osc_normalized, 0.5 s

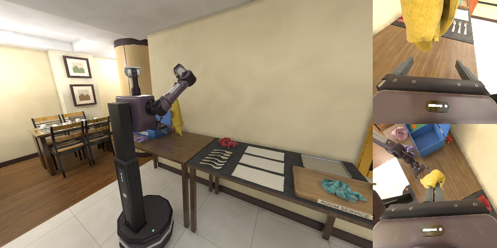R 501 -70 574, 20 46 -87, 92 -39 0, 3. L 458 46 169, 20 -86 -47, -97 -23 0, 110. Base. Camera -664 -966 656, 80 55 -26, 56 -83 -3

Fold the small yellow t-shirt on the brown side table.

[0.011, 0.001, 0.000, 0.001, 0.002, -0.391, 0.99, -0.023, 0.041, 0.031, -0.001, 0.004, 0.054, -1.00, 0.000, 0.000, 0.000]
